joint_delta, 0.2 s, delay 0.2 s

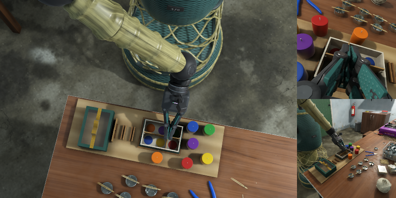R joints 138 7 46 133 55 64 138, 632 44 56, 80 -3 -60, -3 -100 0, 1. Torso joints 400. Camera 823 3 1236, -24 -4 -97, -16 99 0

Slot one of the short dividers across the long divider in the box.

R500501500500499500500515
